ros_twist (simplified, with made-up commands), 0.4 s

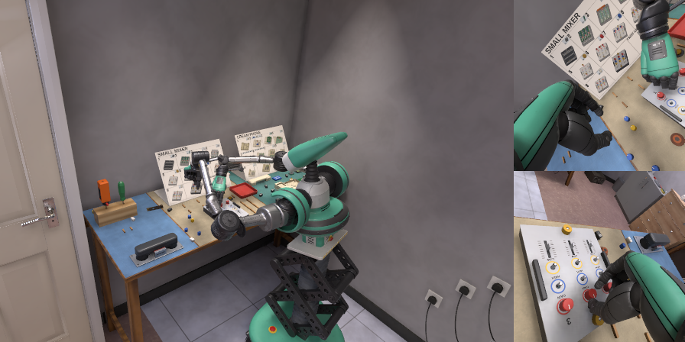R 506 148 61, 1 2 -100, -55 84 1, 8, tips 15 31 124, 16 64 126, 6 44 68, -10 42 60, -22 40 55. L 503 326 236, 0 1 -100, -90 44 1, 15, tips 15 -26 124, 15 -68 125, 6 -44 74, -10 -40 66, -21 -39 59. Base. Camera -560 1319 1065, 52 -72 -45, -78 -62 8

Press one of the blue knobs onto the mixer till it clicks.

right_twist: {linear: {x: -0.006, y: -0.098, z: 0.130}, angular: {x: 0.01, y: 0.00, z: -0.41}}
right_gripper: {position: 0.012}
right_thumb: {thumb_x: 0.000, thumb_y: -0.004, thumb_z: 0.000}
right_index: {index_x: -0.002, index_y: 0.006, index_z: 0.001}
right_middle: {middle_x: 0.000, middle_y: 0.000, middle_z: 0.013}
right_ring: {ring_x: 0.000, ring_y: 0.000, ring_z: 0.005}
right_little: {little_x: -0.002, little_y: 0.000, little_z: 0.006}
left_twist: {linear: {x: 0.131, y: -0.016, z: -0.246}, angular: {x: 0.00, y: 0.00, z: -1.23}}
left_gripper: {position: 0.014}
left_thumb: {thumb_x: 0.000, thumb_y: 0.000, thumb_z: 0.000}
left_index: {index_x: 0.000, index_y: 0.000, index_z: 0.000}
left_middle: {middle_x: 0.000, middle_y: 0.000, middle_z: 0.000}
left_ring: {ring_x: 0.000, ring_y: 0.000, ring_z: 0.000}
left_little: {little_x: 0.000, little_y: 0.000, little_z: 0.000}
cmd_vel: {linear: {x: 0.000, y: 0.000}, angular: {z: 0.000}}
